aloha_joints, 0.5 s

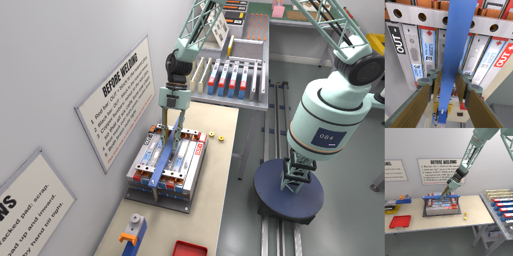R joints 74 47 107 -115 -35 48, 415 -727 155, 54 0 -84, 0 100 0, 31. Torso joints 224. Camera 1043 -472 904, -70 -17 -70, -24 97 0
[1.298, 0.821, 1.863, -2.008, -0.606, 0.842, 0.18, 0.224]

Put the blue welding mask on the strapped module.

[1.297, 0.821, 1.861, -2.013, -0.605, 0.848, 0.28, 0.224]
